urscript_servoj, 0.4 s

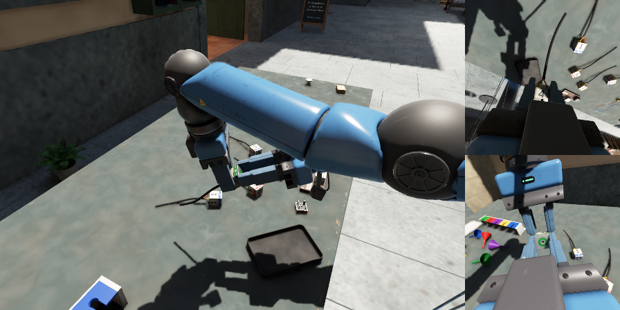R joints -20 5 108 2 -41 -4, 629 -7 203, 89 35 -30, 38 -92 3, 28. L joints -16 62 35 12 -108 39, 661 5 189, -23 -14 -96, 35 -93 5, 30. Torso joints 674. Camera 508 401 550, 28 -77 -58, -94 -35 1
servoj([-0.3550, 0.0861, 1.8897, 0.0347, -0.7113, -0.0677]) # right
rq_move(179) # right
servoj([-0.2757, 1.0810, 0.6176, 0.2118, -1.8824, 0.6778]) # left
rq_move(174) # left
set_torso([0.674])

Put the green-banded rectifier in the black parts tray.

servoj([-0.3695, 0.0778, 1.9101, -0.0172, -0.7221, -0.0262]) # right
rq_move(212) # right
servoj([-0.2729, 1.0935, 0.5893, 0.2041, -1.8677, 0.6607]) # left
rq_move(212) # left
